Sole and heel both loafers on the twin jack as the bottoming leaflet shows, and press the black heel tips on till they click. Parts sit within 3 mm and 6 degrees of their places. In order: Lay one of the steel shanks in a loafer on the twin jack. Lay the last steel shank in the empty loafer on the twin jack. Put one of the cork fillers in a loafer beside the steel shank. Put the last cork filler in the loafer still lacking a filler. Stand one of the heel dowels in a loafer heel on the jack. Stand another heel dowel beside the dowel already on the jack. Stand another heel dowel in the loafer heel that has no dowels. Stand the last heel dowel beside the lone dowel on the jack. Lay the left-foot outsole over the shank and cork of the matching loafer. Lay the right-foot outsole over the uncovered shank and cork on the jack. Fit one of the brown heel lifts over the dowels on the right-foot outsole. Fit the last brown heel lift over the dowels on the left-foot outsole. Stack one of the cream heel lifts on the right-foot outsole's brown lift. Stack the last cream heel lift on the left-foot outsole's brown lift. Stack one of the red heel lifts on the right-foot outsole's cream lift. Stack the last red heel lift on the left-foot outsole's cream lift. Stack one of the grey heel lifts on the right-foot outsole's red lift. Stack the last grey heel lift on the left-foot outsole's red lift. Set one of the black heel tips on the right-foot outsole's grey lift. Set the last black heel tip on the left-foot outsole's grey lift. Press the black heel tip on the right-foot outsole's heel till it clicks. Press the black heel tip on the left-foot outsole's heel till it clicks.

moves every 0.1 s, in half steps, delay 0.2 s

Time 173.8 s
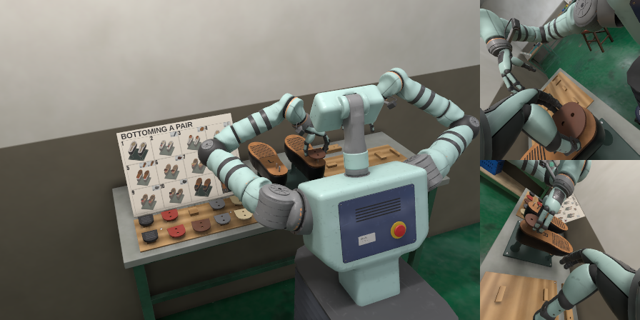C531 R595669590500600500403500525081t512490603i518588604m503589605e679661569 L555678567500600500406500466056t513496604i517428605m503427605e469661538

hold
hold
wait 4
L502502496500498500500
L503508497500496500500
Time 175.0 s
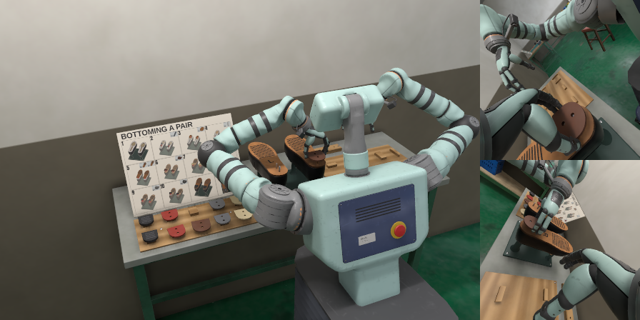C531 R595669590500600500403500525081t512490603i518588604m503589605e679661569 L555681567500600499407500464056t513496604i517428605m503427605e468662537

hold
hold
L499504498
L499512498
L500514497
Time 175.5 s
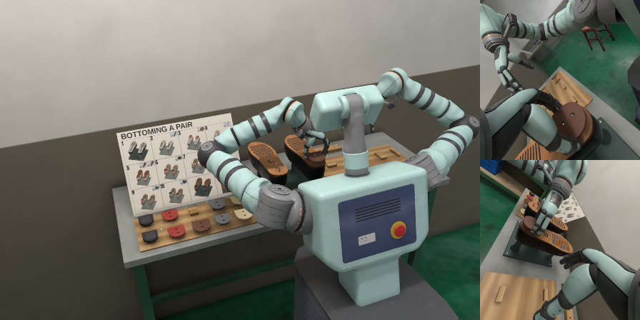C531 R595669590500600500403500525081t512490603i518588604m503589605e679661569 L555681567500600500407500464056t513496604i517428605m503427605e468662537

L500510497
L497506497
L497500497
hold
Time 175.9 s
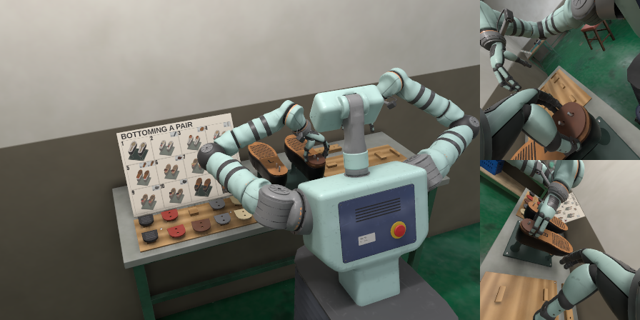C531 R595669590500600500403500525081t512490603i518588604m503589605e679661569 L555684567500600500407500464056t513496604i517428605m503427605e468664537

hold
Lt500488500i500508500m500504500
Lt500496500i500503500m500501500
Lt500501500i500499500m500499500
Lt500501500i500499500m500499500
Lt500502500i500498500m500498500
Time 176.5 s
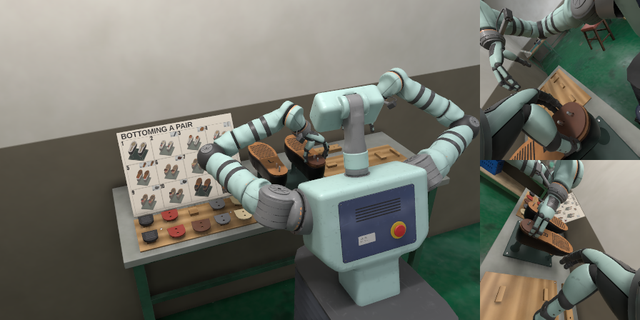C531 R595669590500600500403500525081t512490603i518588604m503589605e679661569 L555684567500600500407500464057t513497604i517427605m503426605e468664537

Lt500502500i500497500m500497500
Lt500505500i500494500m500494500
Lt500504500
Lt500502500
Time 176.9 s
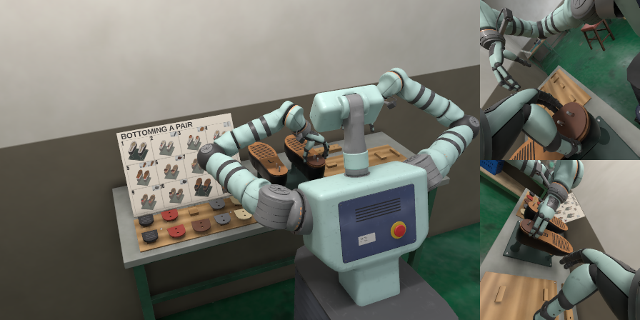C531 R595669590500600500403500525081t512490603i518588604m503589605e679661569 L555685567500600499407500464063t513499604i517424605m503424605e468664537

hold
L500494497
L497474497
L492454493
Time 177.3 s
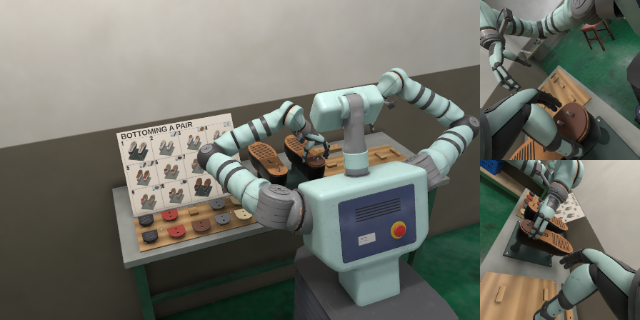C531 R595669590500600500403500525081t512490603i518588604m503589605e679661569 L555684567500600499407500464070t513502604i517420605m503419605e468664537

L466454484
L438466471
L417480464500502500500
L408492459500504500500
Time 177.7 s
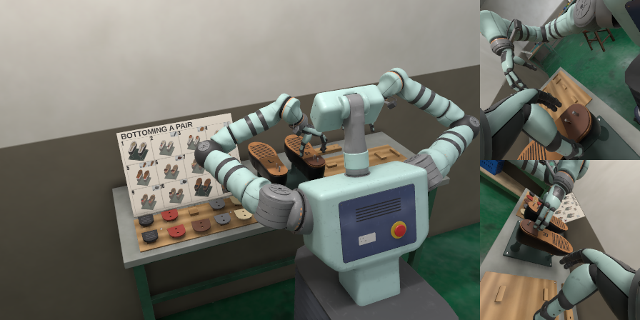C531 R595669590500600500403500525081t512490603i518588604m503589605e679661569 L548676564500600500407500464070t513502604i517420605m503419605e463660533

L404498457
L405498459498502501500
L405498459498504501500
L405500459
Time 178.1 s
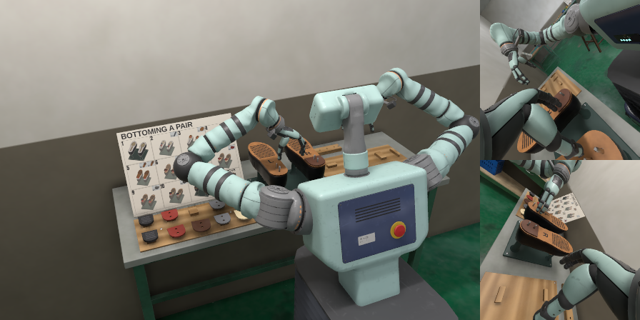C531 R595669590500600500403500525081t512490603i518588604m503589605e679661569 L527675556500600500406501466070t513502604i517420605m503419605e449662515

L405502459498502501500
L405506459498504501500
L408514459
L410526459498502501500
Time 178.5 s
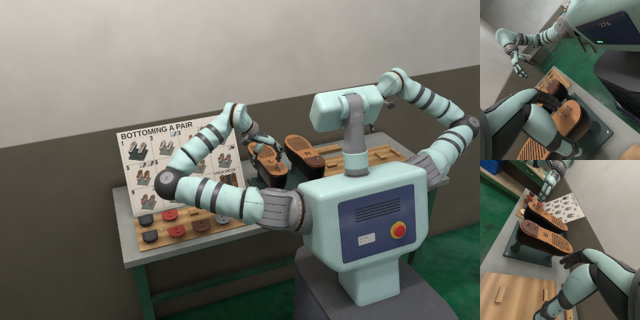C531 R595669590500600500403500525081t512490603i518588604m503589605e679661569 L507676547501600501405501468070t513502604i517420605m503419605e440662492

L413538459500502503500
L416546463500504503500
L420554464
L423558465498502501500e540418442
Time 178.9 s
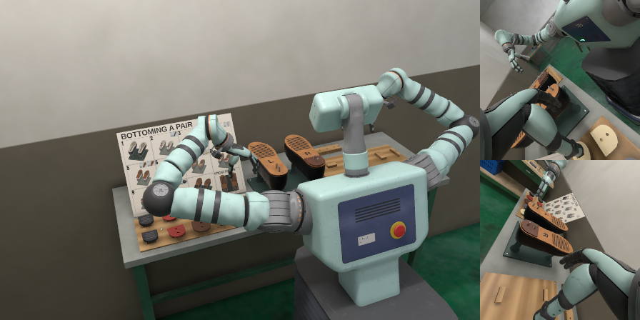C531 R595669590500600500403500525081t512490603i518588604m503589605e679661569 L488684539501600501405501470070t513502604i517420605m503419605e441653467

L424558464
L424556464500502503500
L424556464
L427556467500502503500
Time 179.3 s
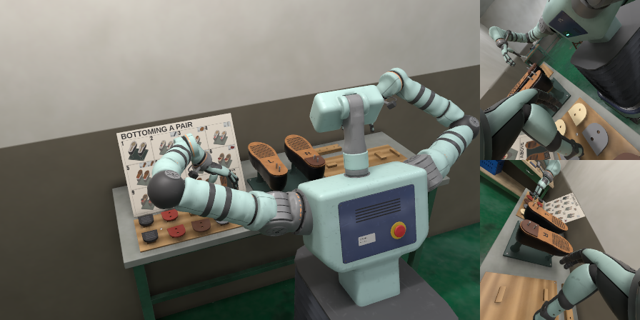C531 R595669590500600500403500525081t512490603i518588604m503589605e679661569 L471697532501600501404501471070t513502604i517420605m503419605e449638457

L438554471498504501500
L453550476
L474540487
L493530495
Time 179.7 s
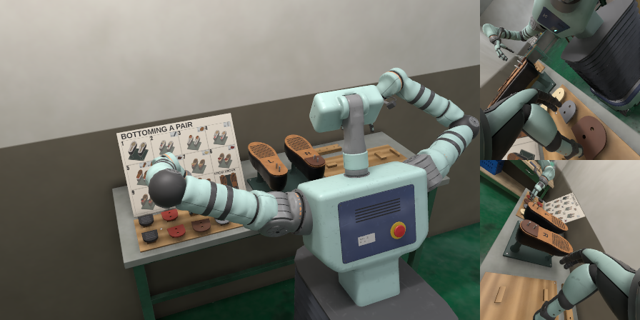C531 R595669590500600500403500525081t512490603i518588604m503589605e679661569 L457710526501600500404501473070t513502604i517420605m503419605e449639457

L500516497
hold
hold
hold
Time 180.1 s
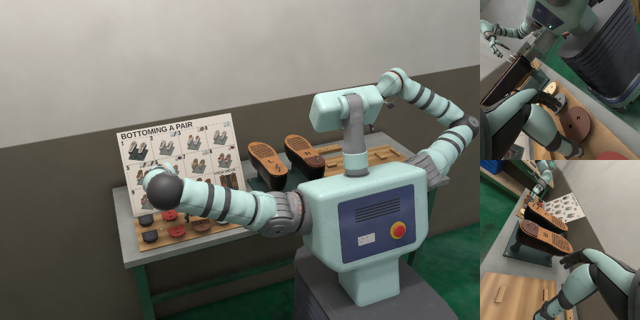C531 R595669590500600500403500525081t512490603i518588604m503589605e679661569 L456714526501600500404501473070t513502604i517420605m503419605e448641458

hold
hold
L504496499
hold
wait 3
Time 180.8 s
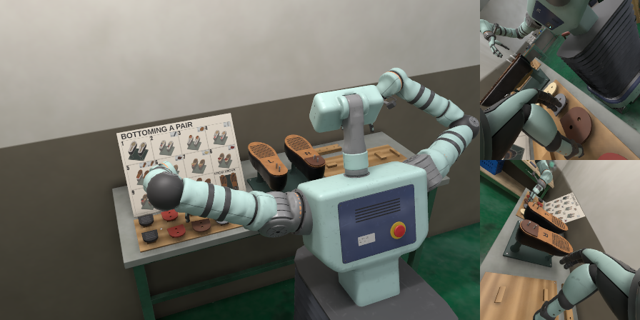C531 R595669590500600500403500525081t512490603i518588604m503589605e679661569 L456714526500600500404500473070t513502604i517420605m503419605e448640458

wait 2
L500512500
L498528501
L499528498500498503500
L500520497
L502510499
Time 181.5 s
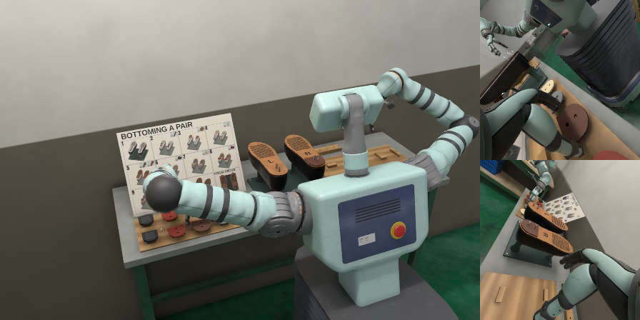C531 R595669590500600500403500525081t512490603i518588604m503589605e679661569 L455719526500600500404500473070t513502604i517420605m503419605e446643459

hold
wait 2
Lt500494500i500504500m500505500
hold
Lt500494500i500504500m500505500
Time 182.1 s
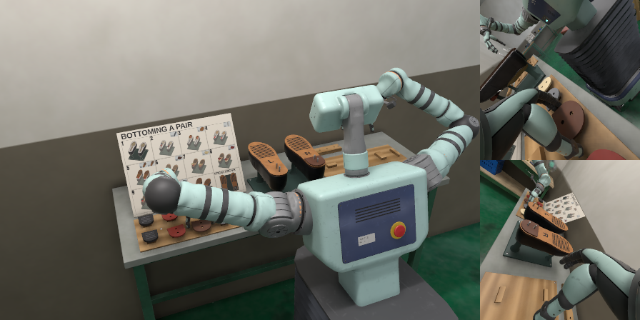C531 R595669590500600500403500525081t512490603i518588604m503589605e679661569 L456721526499600500404499472070t513502604i517420605m503419605e446644459

Lt500494500i500504500m500505500
Lt500494500i500504500m500505500
Lt500499500i501500500m500500501
Lt500494500i500502500m500501500
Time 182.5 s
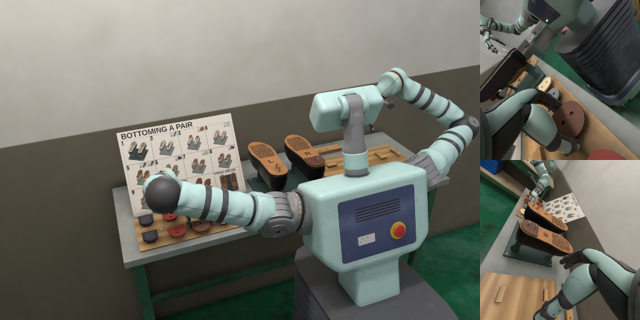C531 R595669590500600500403500525081t512490603i518588604m503589605e679661569 L456721526499600500404499472058t513496604i517425605m503425605e446644459

Lt500488500i500506500m500503499
Lt500484499i500509500m500506499
hold
L504482499t501485499i500510500m500507500
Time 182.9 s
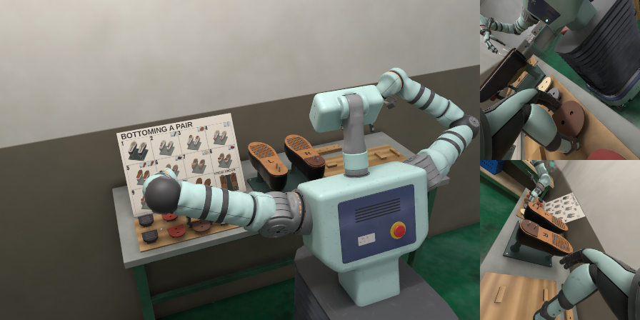C531 R595669590500600500403500525081t512490603i518588604m503589605e679661569 L455721526499600500404499472057t513494604i518425605m503425605e446644459

L511458501
L529440510
L555432520
L571428527502498499500
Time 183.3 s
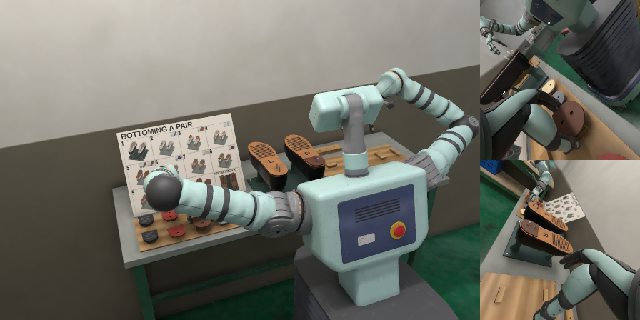C531 R595669590500600500403500525081t512490603i518588604m503589605e679661569 L458713528499600500404499472056t513494604i518426605m503425605e447641458

L575428529500496497500
L576428531
L576430531502498499500
L576430531502498499500
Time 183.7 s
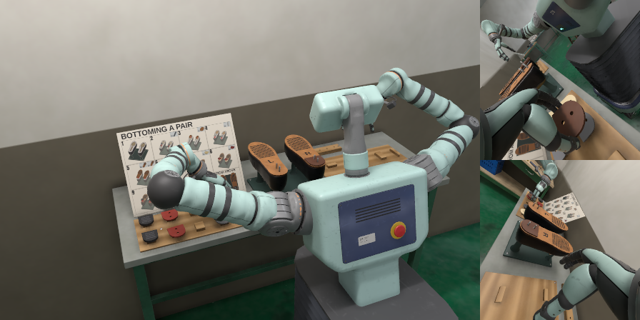C531 R595669590500600500403500525081t512490603i518588604m503589605e679661569 L474698534499600500404499471056t513494604i518426605m503425605e447641459

L578430532500496497500e459590574
L580434533
L584440535502498499500
L591454537502498499500
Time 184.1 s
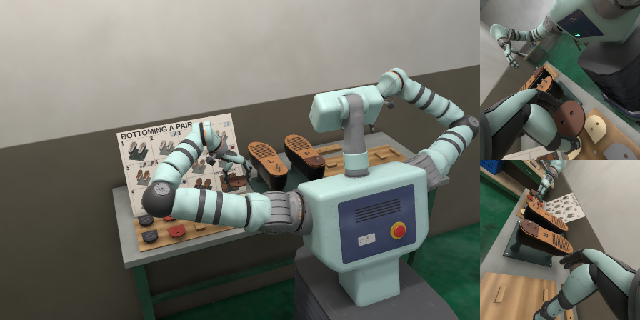C531 R595669590500600500403500525081t512490603i518588604m503589605e678661569 L491683542499600500405499469056t513494604i518426605m503425605e440657473

L595468539502496499500
L594482537
L584492535500498497500
L564502525500498497500
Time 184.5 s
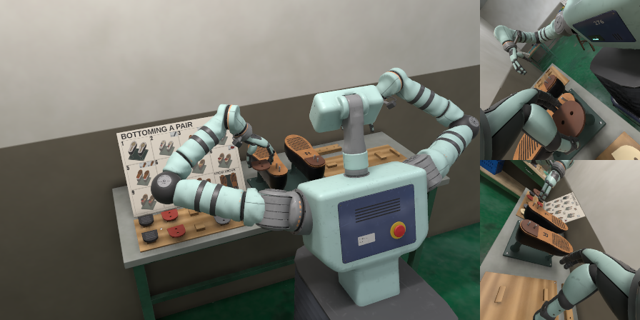C531 R595669590500600500403501525081t512490603i518588604m503589605e678661569 L511676550499600500406499467056t513494604i518426605m503425605e442662499

L537510514
R500496497 L517510505
hold
L499500498
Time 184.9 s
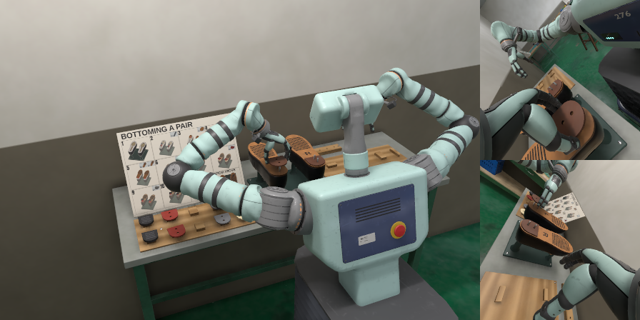C531 R595669590500600500403500525081t512490603i518588604m503589605e679661569 L521678554499600499406499466056t513494604i518426605m503425605e446663509

hold
hold
L500498497
hold
hold
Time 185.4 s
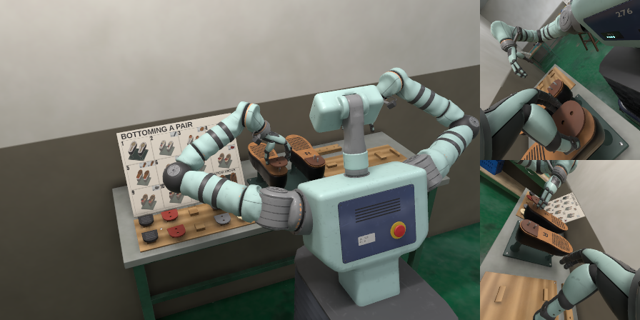C531 R595669590500600500403500525081t512490603i518588604m503589605e679661569 L521678554500600500406500466056t513494604i518426605m503425605e445664509

hold
hold
L499498498
hold
L500498497
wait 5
L499504498
L497510500
L500510500
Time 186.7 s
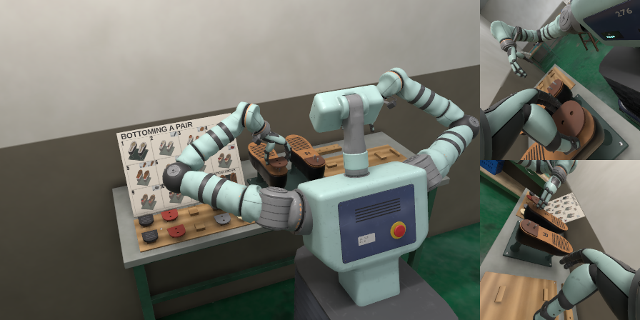C531 R595669590500600500403500525081t512490603i518588604m503589605e679661569 L521679555500600500406500466056t513494604i518426605m503425605e445664509

L502508499
L500504497
hold
hold
